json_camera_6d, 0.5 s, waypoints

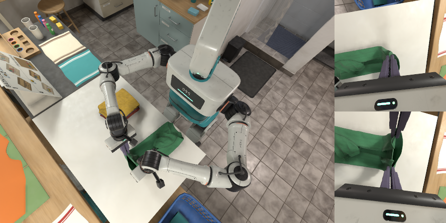R -207 204 831, -4 63 78, -71 53 -46, 4. L -120 286 795, -25 44 86, -70 53 -48, 4. Base. Camera 980, 7 -44 -90
{"right": {"position": [-0.207, 0.204, 0.831], "rotation": [0.703, 0.570, -0.426, -0.710, 0.530, -0.464], "gripper": 0.004}, "left": {"position": [-0.120, 0.286, 0.795], "rotation": [0.666, 0.724, -0.178, -0.701, 0.527, -0.480], "gripper": 0.004}, "base": [0.000, 0.000, 0.000]}

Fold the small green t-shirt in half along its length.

{"right": {"position": [-0.172, 0.165, 0.822], "rotation": [0.714, 0.559, -0.422, -0.697, 0.503, -0.511], "gripper": 0.001}, "left": {"position": [-0.086, 0.248, 0.787], "rotation": [0.658, 0.729, -0.188, -0.693, 0.490, -0.528], "gripper": 0.002}, "base": [0.000, 0.000, 0.000]}
